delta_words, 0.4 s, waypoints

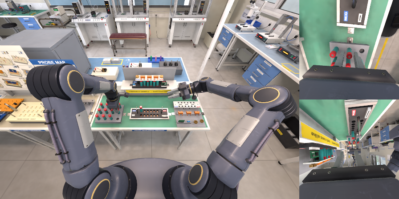R 132 530 483, -91 42 0, 0 0 -100, 32. L -225 630 436, 0 100 0, 0 0 -100, 30. Base. Head 0 50. Camera 696, 0 77 64, 100 0 0

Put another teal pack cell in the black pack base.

R right 0 tipaway 0 L down 4 tipaway 0 close 30 B499501500 E495500
